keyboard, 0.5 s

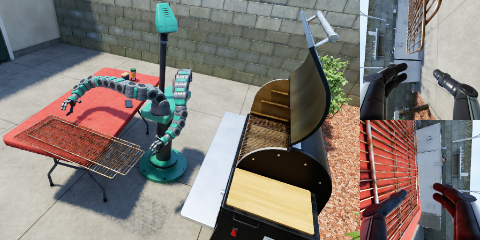R -840 1099 1642, -17 32 -93, -13 -94 -30, 52, tips 0 -35 146, 12 34 146, -12 34 147. L -111 1210 1345, -63 32 -71, 13 94 31, 52, tips 0 35 145, 12 -33 146, -12 -34 146. Camera 1974, 4 56 83, 100 -8 0

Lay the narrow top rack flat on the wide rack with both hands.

R> d21 f9 s96 i9 q6 l11 z47 thumb 0 -21 0 index 0 20 0 middle 0 20 0 L> d5 r1 s1 q1
